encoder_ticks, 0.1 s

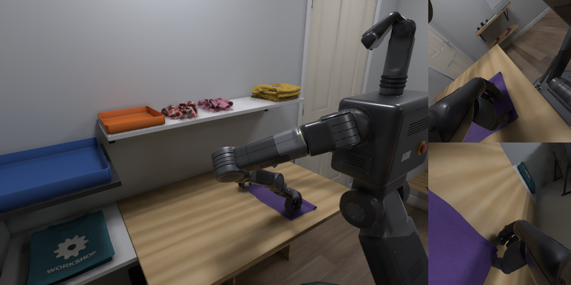R joints 59 -8 -79 34 83 -43 -65, 540 122 810, 24 -6 -97, 0 100 -6, 32, tips 15 23 124, 21 71 125, 4 70 126, -13 71 122, -27 73 110. L joints 63 49 -116 116 64 -20 -20, 243 94 808, 0 -7 -100, 0 100 -7, 32, tips 15 -23 125, 21 -70 126, 4 -71 125, -12 -71 121, -27 -72 110. Torso joints 390. Base. Camera -360 841 1493, 81 -47 -35, -52 -85 -5
2716,1955,1155,2434,2987,1563,1313,32,15,23,124,21,71,125,4,70,126,-13,71,122,-27,73,110,2766,2609,727,3363,2780,1821,1815,32,15,-23,125,21,-70,126,4,-71,125,-12,-71,121,-27,-72,110,390,0,0,2048

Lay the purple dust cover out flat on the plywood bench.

2716,1955,1155,2415,3050,1574,1264,32,15,23,124,21,70,125,4,70,126,-13,71,122,-27,73,110,2759,2606,746,3374,2738,1771,1859,33,15,-22,125,21,-70,125,4,-70,125,-13,-71,121,-27,-72,109,390,0,0,2048
